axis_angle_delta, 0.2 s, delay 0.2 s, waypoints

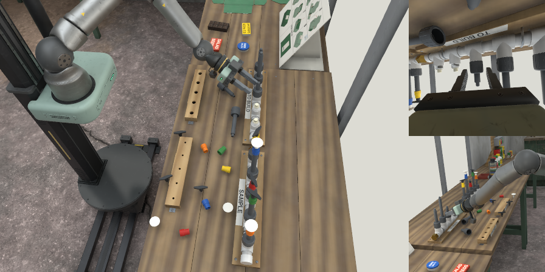R 703 103 99, 84 -32 -43, 35 94 -1, 44. Camera 700 -746 959, -13 57 -81, 99 15 -5

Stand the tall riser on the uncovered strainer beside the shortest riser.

position: -1.8 -0.1 1.0; rotation: -0.25 0.50 0.83 16.1; gripper: 4.7
